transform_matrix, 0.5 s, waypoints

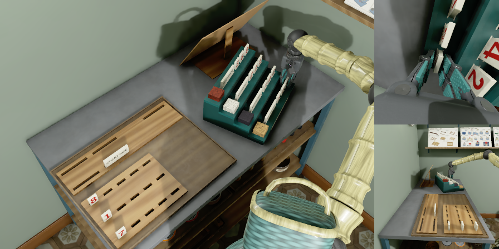R 765 -724 55, -1 0 -100, 87 50 -1, 22. Base. Camera -47 294 1337, 52 -31 -80, -52 -85 0
matrix: -0.497 0.868 -0.009 0.765 0.868 0.497 -0.002 -0.724 0.002 -0.008 -1.000 0.055; gripper: 0.022
base: 0.000 0.000 0.000

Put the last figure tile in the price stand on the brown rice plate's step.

matrix: -0.498 0.867 -0.003 0.750 0.867 0.498 -0.007 -0.730 -0.005 -0.007 -1.000 0.107; gripper: 0.060
